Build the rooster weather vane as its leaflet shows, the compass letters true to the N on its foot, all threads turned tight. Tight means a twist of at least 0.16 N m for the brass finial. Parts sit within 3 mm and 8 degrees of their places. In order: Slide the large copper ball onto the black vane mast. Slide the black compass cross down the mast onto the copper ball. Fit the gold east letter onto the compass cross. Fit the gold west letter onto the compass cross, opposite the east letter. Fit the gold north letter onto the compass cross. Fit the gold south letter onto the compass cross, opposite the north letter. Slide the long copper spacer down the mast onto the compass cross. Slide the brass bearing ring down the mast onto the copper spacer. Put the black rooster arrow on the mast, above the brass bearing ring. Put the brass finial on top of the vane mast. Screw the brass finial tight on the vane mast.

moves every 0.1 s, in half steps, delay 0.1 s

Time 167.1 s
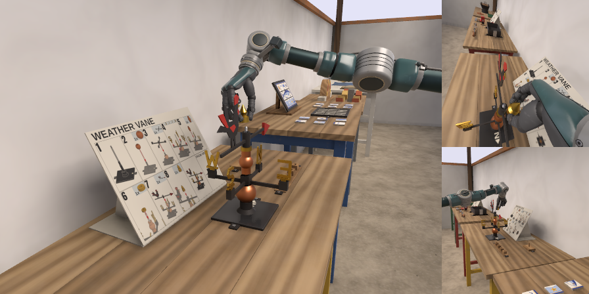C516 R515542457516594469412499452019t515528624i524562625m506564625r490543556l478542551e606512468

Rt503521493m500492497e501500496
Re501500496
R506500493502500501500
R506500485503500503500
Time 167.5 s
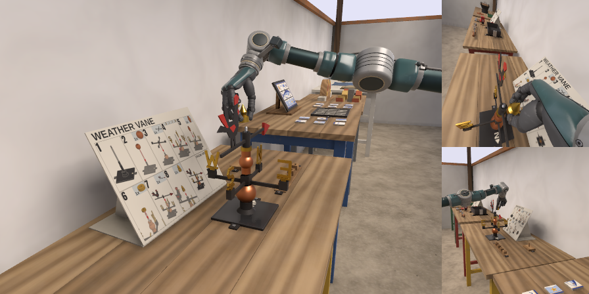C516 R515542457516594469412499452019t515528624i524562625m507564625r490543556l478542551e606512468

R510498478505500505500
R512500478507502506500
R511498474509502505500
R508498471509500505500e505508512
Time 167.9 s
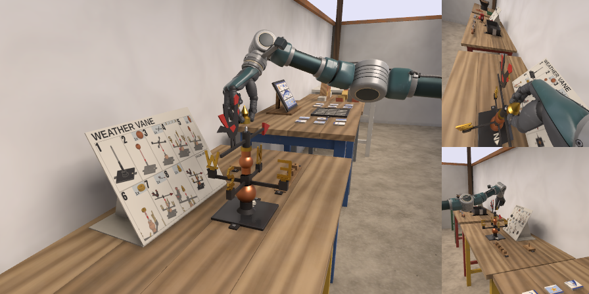C516 R516542454513595473412499453019t515529624i524562626m507564625r490543556l478542551e608519476

R506498477505500504500t504521493
R503498488501500502500
hold
R503498497
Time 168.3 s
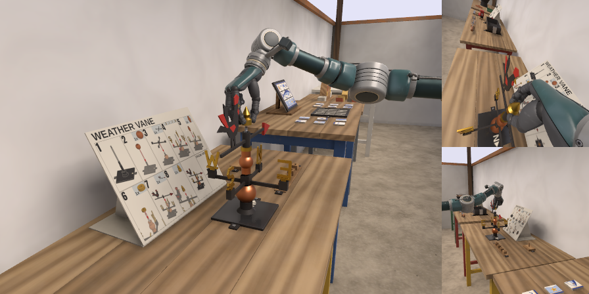C516 R516542451511597476412498453019t516529624i524562626m507564625r490543556l478542551e609521479

hold
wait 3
R502500499
R501500498501500502500
R501500498
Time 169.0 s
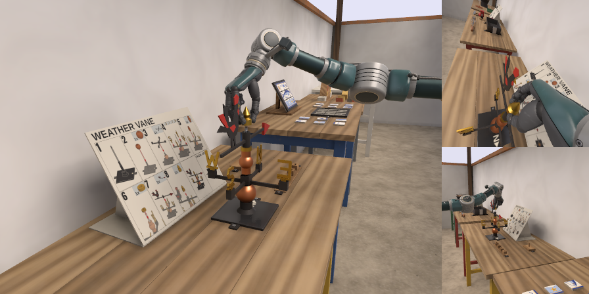C516 R516542451511597476412498453019t516529624i524562626m507564625r490543556l478542551e609521479

R502502499
R502504499
R503506497
R503506497
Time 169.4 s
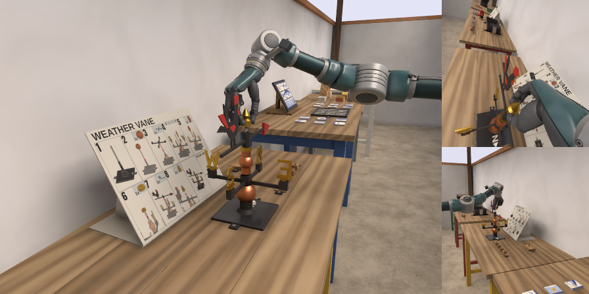C516 R516543451510597477412498453019t516529624i524562626m507564625r490543556l478542551e609522479

R503506497
R503506497
R503506497
R502504499
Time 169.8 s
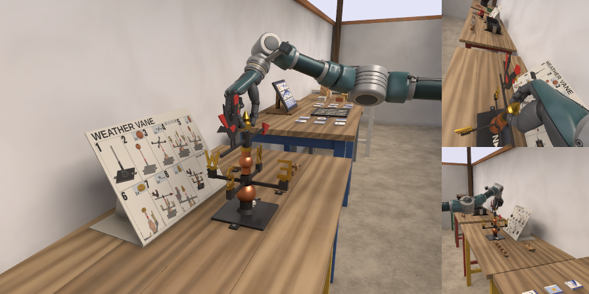C516 R516545451510597477412498453019t516529624i524562626m507564625r490543556l478542551e609523479

R503504497
hold
R501504496
hold
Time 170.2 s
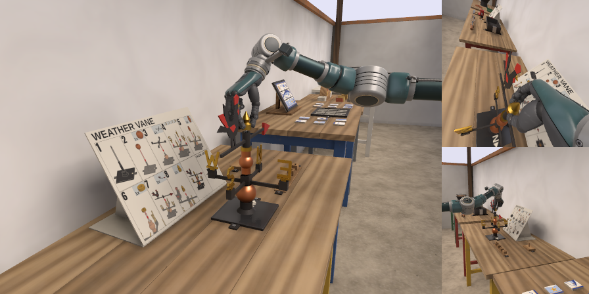C516 R516545451510597476412497453019t516528624i524562626m507564625r490543556l478542551e609524480

hold
hold
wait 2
R504502499504518499500t503519495i498488496m499493498
R506500502508538500500
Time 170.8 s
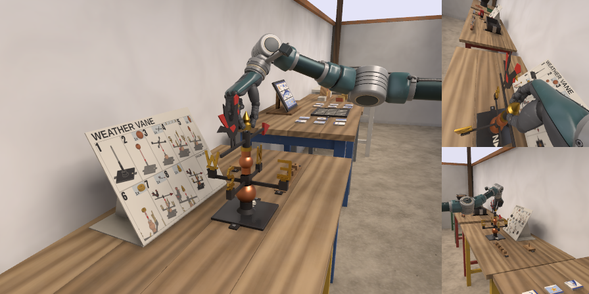C516 R516545451510597477411498454019t516528624i524562626m507564625r490543556l478542551e609524480

R506500502506558500500t503518495i498489496
R506502502502572501500t503517495
R506502500500580500500m500494498e513500529
R506502500500582500500t502517495
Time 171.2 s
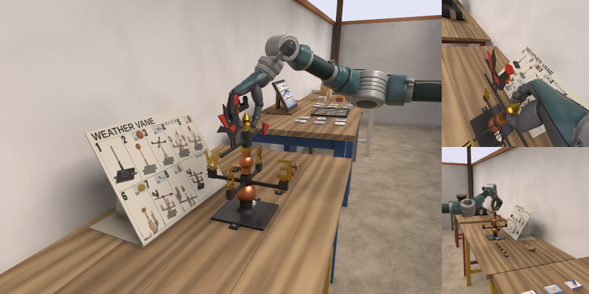C516 R517545451500598478400499497019t516529624i524563625m506564625r490543556l478542551e613527487

R506502500500582500500
R504500499500582500500
R504500499500582500500
R504500499500582500500e473476447
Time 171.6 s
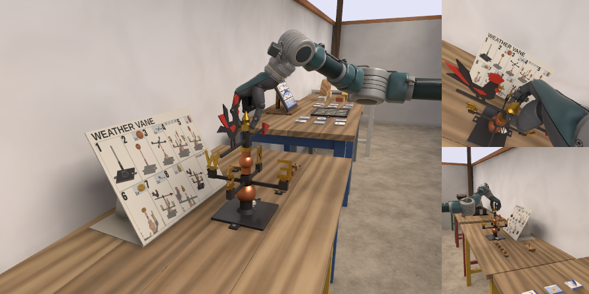C516 R517545451488598481416500555019t517528624i524563625m506563625r490543556l478542551e612525487

R504498499499582502500
R504496499499582502500t500516495m500495498
R502496499500572500500
R502496499500558500500
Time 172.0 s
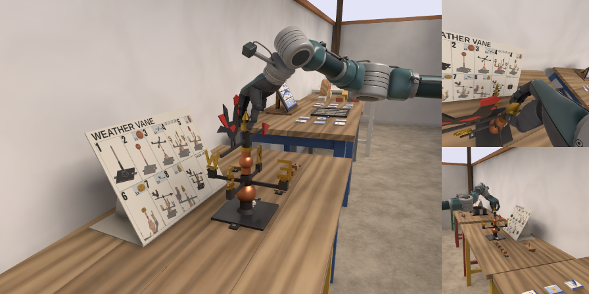C516 R517545451480598491462501593020t516527624i524562625m506563625r490543556l478542551e607521474

R504496499500534500500t502518495i498491497
R504496499500512500500
hold
hold
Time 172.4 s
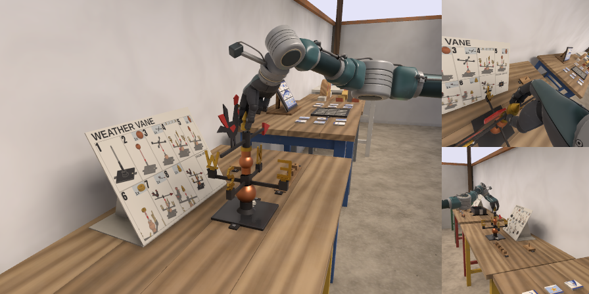C516 R517546451479598495483501598020t515527624i524561625m506563625r490543556l478542551e604519464

R504496501
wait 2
R505498497t501509498i499496498m500498499
R504498493500492500500t500499500i500499500m500499500
R504500495500462500500i500501500m500501500
R502500499501430498500t500498500i500501500m500501500e522518577
